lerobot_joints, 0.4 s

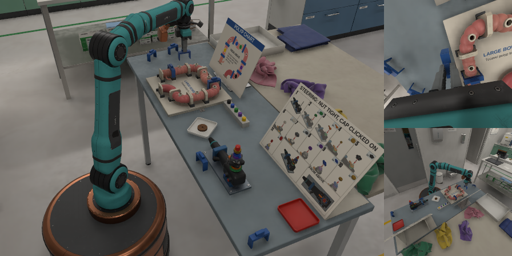R joints -17 8 89 0 84 -139, 709 201 981, 0 0 -100, -41 -91 0, 11. Base. Camera -420 -1108 1848, 52 58 -63, 74 -67 0
{"j1.pos": -17.2, "j2.pos": 7.8, "j3.pos": 88.5, "j4.pos": 0.1, "j5.pos": 83.5, "j6.pos": -138.9, "grip.pos": 10, "forward.pos": 0.0, "left.pos": 0.0, "turn_left.pos": 0.0}

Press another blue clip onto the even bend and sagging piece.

{"j1.pos": -8.8, "j2.pos": 6.2, "j3.pos": 88.3, "j4.pos": -0.3, "j5.pos": 85.5, "j6.pos": -150.4, "grip.pos": 0, "forward.pos": 0.0, "left.pos": 0.1, "turn_left.pos": 0.0}
